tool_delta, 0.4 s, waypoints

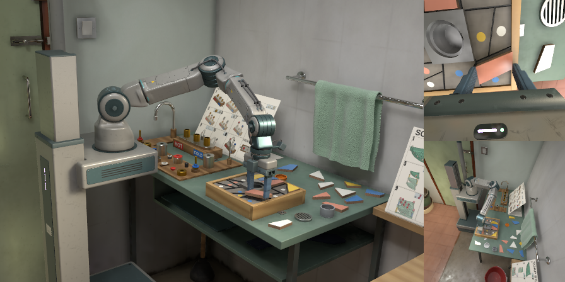R 174 644 1544, 0 100 -1, 61 -1 -79, 66. Base. Camera 717, 1 29 96, 100 -3 0

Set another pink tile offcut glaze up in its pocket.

R500500510500500500497 B500500500
